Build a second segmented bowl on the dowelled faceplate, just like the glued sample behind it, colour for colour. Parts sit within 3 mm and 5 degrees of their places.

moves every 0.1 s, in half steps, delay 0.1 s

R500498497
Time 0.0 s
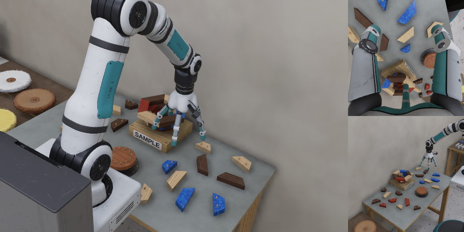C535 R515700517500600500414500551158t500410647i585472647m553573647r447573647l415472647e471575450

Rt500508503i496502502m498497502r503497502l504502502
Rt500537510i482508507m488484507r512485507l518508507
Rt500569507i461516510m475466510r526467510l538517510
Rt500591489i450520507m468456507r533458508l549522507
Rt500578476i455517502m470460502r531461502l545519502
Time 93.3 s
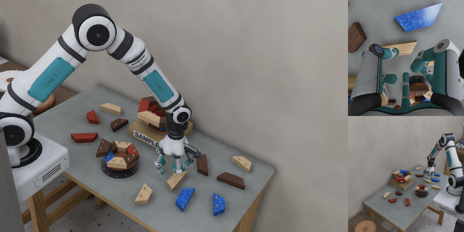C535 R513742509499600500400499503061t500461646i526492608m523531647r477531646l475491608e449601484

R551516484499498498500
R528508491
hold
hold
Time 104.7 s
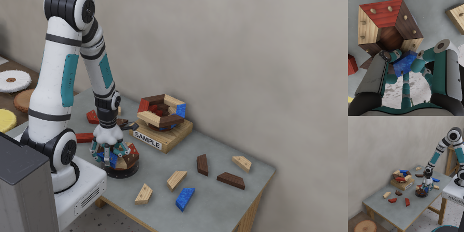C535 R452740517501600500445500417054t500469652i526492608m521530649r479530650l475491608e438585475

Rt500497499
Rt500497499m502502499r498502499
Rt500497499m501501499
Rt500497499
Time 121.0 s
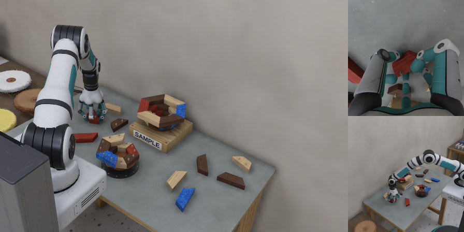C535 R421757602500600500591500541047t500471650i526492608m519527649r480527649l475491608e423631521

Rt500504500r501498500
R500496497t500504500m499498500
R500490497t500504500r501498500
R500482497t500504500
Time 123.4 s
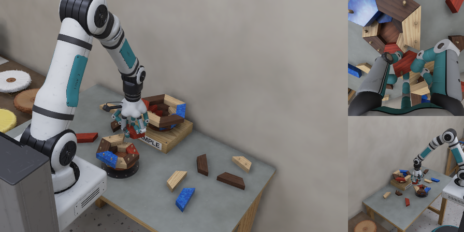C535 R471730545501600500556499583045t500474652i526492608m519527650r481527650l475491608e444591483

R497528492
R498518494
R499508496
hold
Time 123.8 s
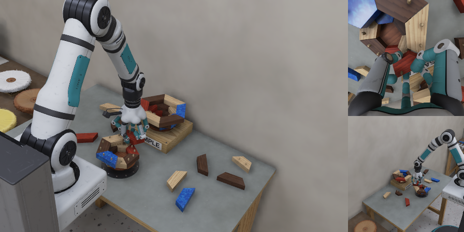C535 R471736544501600500556499583045t500474652i526492608m519527650r481527650l475491608e445593486

R500498497
hold
R500498497
R497500492
R492500486501498502500
R494502489
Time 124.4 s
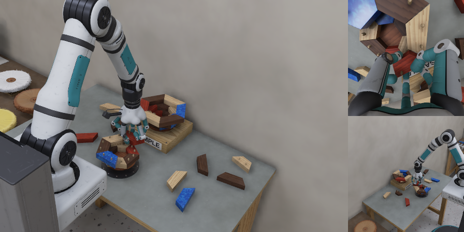C535 R470736543501600500556499583045t500474652i526492608m519527650r481527650l475491608e445593486

R498502494
R500506497
R500508497
hold
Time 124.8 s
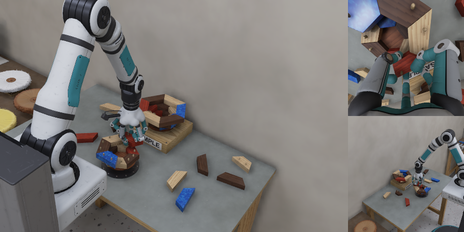C535 R469737542500600501555499583045t500474652i526492608m519527650r481527650l475491608e445593486

R500500497
hold
hold
R500502497
R500506497
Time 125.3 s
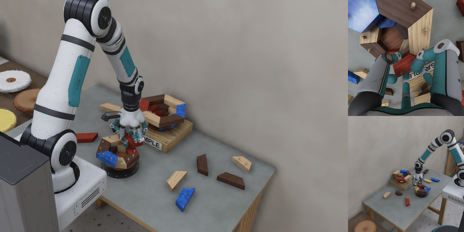C535 R469738542500600501555499583045t500474652i526492608m519527650r481527650l475491608e446593486

R500506497
R500504497
hold
hold
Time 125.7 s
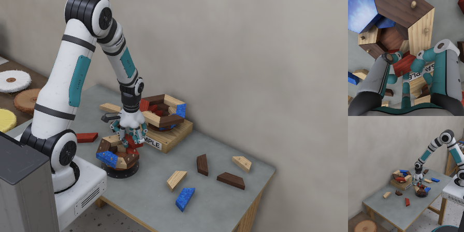C535 R469740542500600500555500583045t500474652i526492608m519527650r481527650l475491608e446594487

hold
Rt500497500m502503500r498503500
hold
hold
Rt500497499
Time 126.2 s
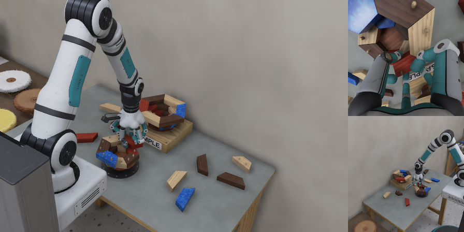C535 R469740542500600500555499583050t500472652i526492608m520529650r479529650l475491608e446594487

Rt500497499m502502499r498502499
Rt500497499
Rt500497499
Rt500497499m502501499r498502499
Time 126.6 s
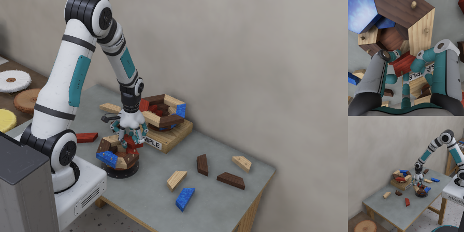C535 R469740542500600501555499583055t500469651i526492608m522531649r478531649l475491608e446594487

Rt500497499m502502499
Rt500497499r498502499
Rt500497499r499501499
Rt500497499m501500499
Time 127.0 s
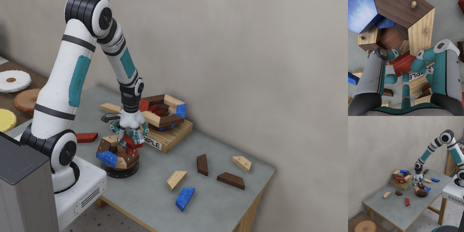C535 R469740542500600501555499583061t500465650i526492608m523533648r476533648l475491608e446594487

Rt500496497m499498498r501498498
R500490497
R500480497m499499499r501499499
R500466497
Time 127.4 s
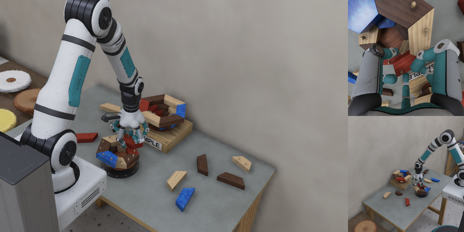C535 R469738542500600501555499583061t500461647i526492608m523531647r477531646l475491608e446594487

R500458500498502501500
R491462514500514500500
R481474532500530500500
R474486548500546500500
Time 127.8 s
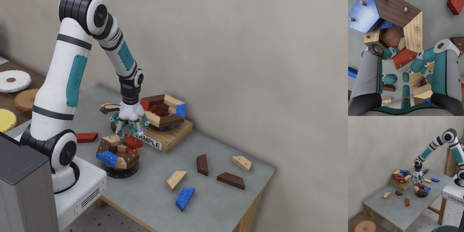C535 R469732543500600500559500581061t500461646i526492608m523531647r477531646l475491608e444591483

R466496561500556500500
R462506569500566500500
R461512577501574502500
R462518582501578502500
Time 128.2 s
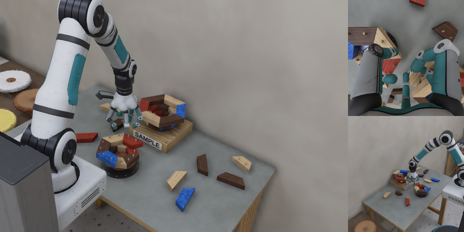C535 R461731558501600500589500546061t500461646i526492608m523531647r477531646l475491608e441594489

R463524586501580502500
R467530583502582499500
R472532579502580499500
R480532573503574500500
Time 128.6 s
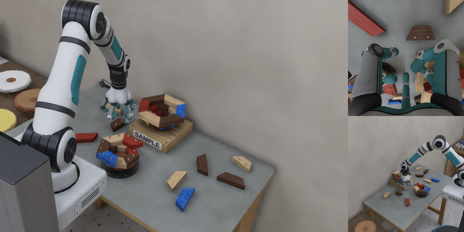C535 R454736575500600499600500496061t500461646i526492608m523531647r477531646l475491608e439604502

R488530564503566500500
R496526551503556500500
R499520538503544500500
R500510520503524500500
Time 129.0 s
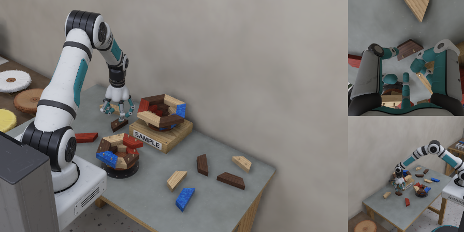C535 R451744590500600500584499445061t500461646i526492608m523531647r477531646l475491608e438615512

hold
R500496500
R502496499500500500500
R500498497
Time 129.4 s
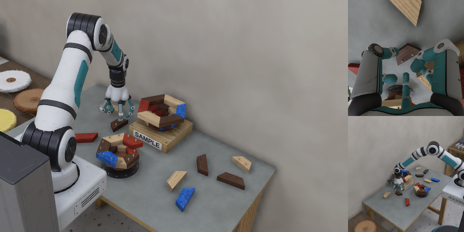C535 R451745592500600500580500440061t500461646i526492608m523531647r477531646l475491608e438617513

hold
R500500497
R500512497
R500526497
R500538497
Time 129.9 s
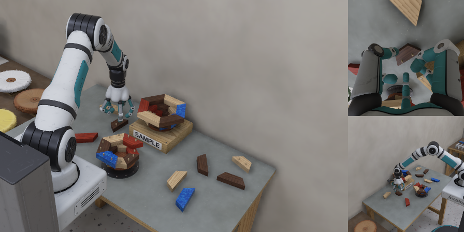C535 R451746592500600500580500440061t500461646i526492608m523531647r477531646l475491608e438618514

R500542497
R500540497
R500534497
R500518497
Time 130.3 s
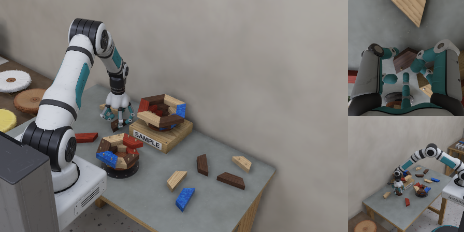C535 R451755592500600500580500440061t500461646i526492608m523531647r477531646l475491608e438624517

hold
hold
hold
Rt500503501m499498501r501498501
hold
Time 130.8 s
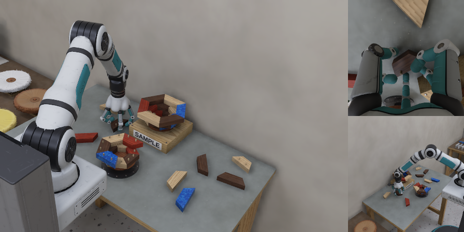C535 R451757592500600500580500440061t500461646i526492608m523531647r477531646l475491608e439625518

Rt500503501
Rt500503501m498498501r501498501
Rt500503501r502498501
Rt500504501m498498501
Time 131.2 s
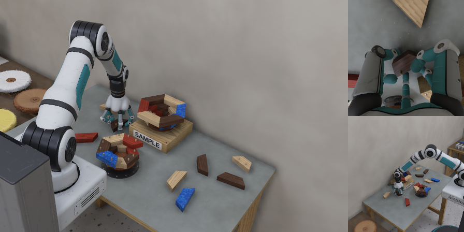C535 R451757592500600500580500440055t500465648i526492608m521529648r478529648l475491608e439625518

Rt500504501r502498501
Rt500504501m499498500
Rt500504501m499498500r501498500
Rt500504501m499498500r501498500
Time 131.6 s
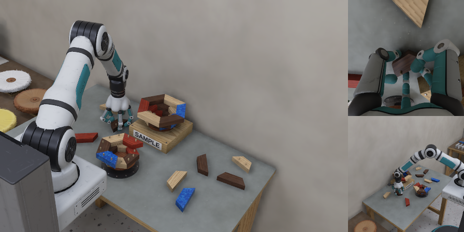C535 R451757592500600500580500440050t500469649i526492608m520527649r480528649l475491608e439625518

Rt500504500m499498500r501498500
Rt500504500m498498500r501498500
Rt500504500r501498500
R500490497t500504500
R500482497t500504500m499498500
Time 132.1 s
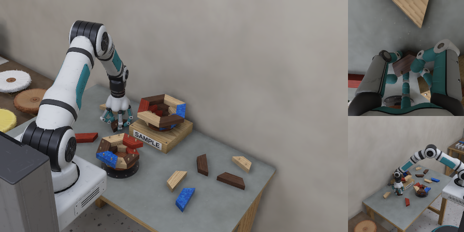C535 R451757592500600500580500440045t500473651i526492608m518526649r481526649l475491608e439625518

R502470499t500504500r502498500
R501458494t500504500m499497500
R500448480500496500500
R499440463500490500500t500504500r501497500
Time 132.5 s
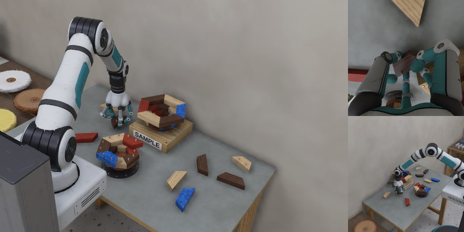C535 R451750592500600500580500440044t500473652i526492608m518526650r482527650l475491608e438621516

R503436445500484500500
R508436431500480500500
R518440421498478501500
R527444414498478501500
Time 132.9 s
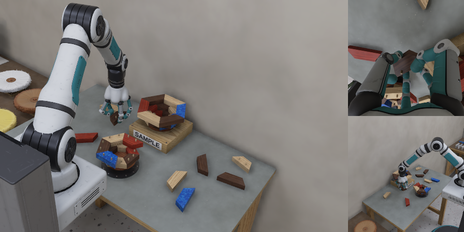C535 R451739582500600501586500449044t500473653i526492608m518526650r482526650l475491608e438608506

R538452405498476501500
R546460399499474498500
R552470397499474498500
R558478398498476501500
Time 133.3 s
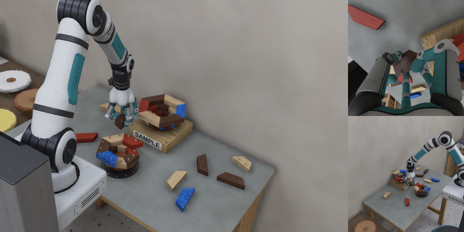C535 R460728560501600501594500467044t500473653i526492608m518526650r482526650l475491608e440595491

R559486402498476501500
R558494408499478498500
R554502416499480498500
R549510425499482498500
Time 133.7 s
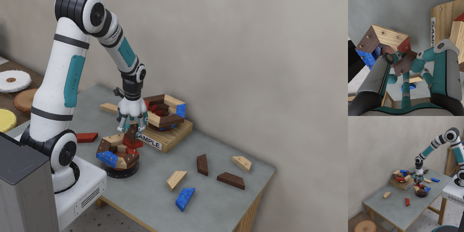C535 R472726540500600501599500484044t500473653i526492608m518526650r482526650l475491608e443588478

R538518441497486500500
R526524455497490500500
R512530476
R500532490500498500500
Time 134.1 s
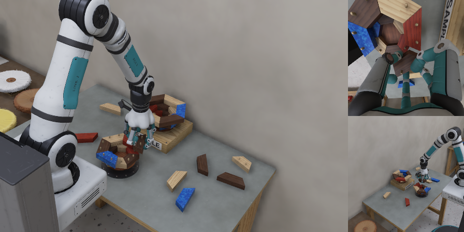C535 R479730529500600500600500493044t500473653i526492608m518526650r482526650l475491608e446587475

R495526496
R496518498
R498508497
hold
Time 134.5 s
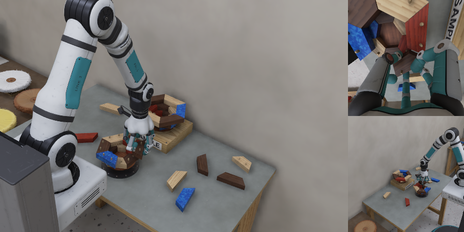C535 R478736528500600500600500493044t500473653i526492608m518526650r482526650l475491608e449589478

hold
hold
R493498500
R487500500
R489502498
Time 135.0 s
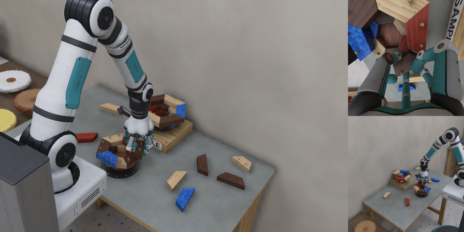C535 R478736528500600500600500493044t500473653i526492608m518526650r482526650l475491608e448589478

R496502498
R500506497
R502508499
R500506497
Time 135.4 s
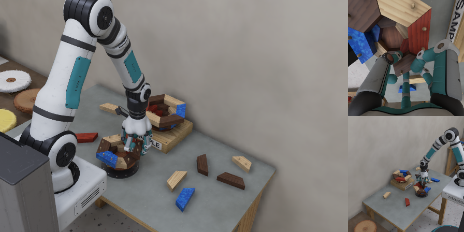C535 R476737529500600500600500493044t500473653i526492608m518526650r482526651l475491608e448590479

hold
hold
hold
R500502497
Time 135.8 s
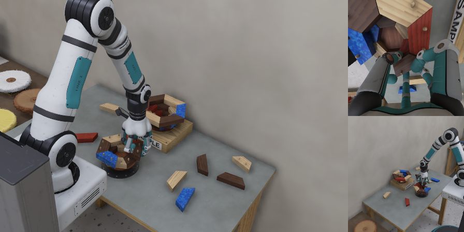C535 R476738529500600500600500493044t500474653i526492608m518526650r481526651l475491608e448590480

R500504497
R502506499
R502504499
hold
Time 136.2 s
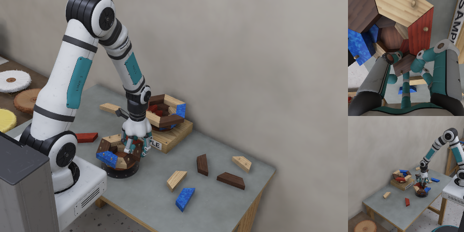C535 R476739528500600500600500493044t500474653i526492608m518526650r482526651l475491608e449591480

hold
Rt500497500m502502500r498502500
Rr498503500
Rt500497500
